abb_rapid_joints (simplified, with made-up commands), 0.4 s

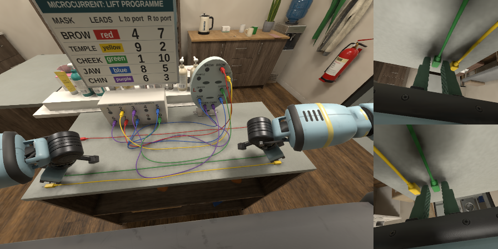R joints 119 52 -126 119 -115 99 -20, 402 -392 18, 2 -64 -77, 100 2 1, 21. L joints 107 64 -110 119 57 -105 149, 394 447 18, -1 64 -77, -100 -2 1, 20. Torso joints 456. Base. Camera 163 -8 487, 68 -7 -73, -10 -100 0
T_ROB_R: MoveAbsJ [119.5,51.9,-125.9,119.4,-114.6,99.2,-20.2], v10, fine, tool0;
T_ROB_R: g_MoveTo 21.0;
T_ROB_L: MoveAbsJ [106.8,63.9,-110.2,118.5,56.5,-105.0,148.9], v10, fine, tool0;
T_ROB_L: g_MoveTo 19.9;
Set_torso [455.9];
Set_base [0.0,0.0,0.0];

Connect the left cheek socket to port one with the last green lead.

T_ROB_R: g_MoveTo 0.0;
T_ROB_L: g_MoveTo 0.0;
Set_base [-0.1,0.0,0.0];
